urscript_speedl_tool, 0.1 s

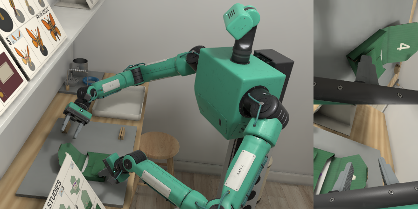R -283 866 1278, -22 46 -86, -82 -56 -9, 50. L -128 985 1174, -63 67 39, -57 -74 35, 0. Base. Camera 1840, 5 48 88, 99 -10 0

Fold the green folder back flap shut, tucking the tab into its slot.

speedl(in_tool([-0.066, 0.109, 0.034, 0.25, -0.33, 0.52]), a=5) # right
rq_move(127) # right
speedl(in_tool([0.000, 0.000, 0.000, 0.00, 0.00, 0.00]), a=5) # left
rq_move(255) # left
set_base([0.000, 0.000, 0.00])
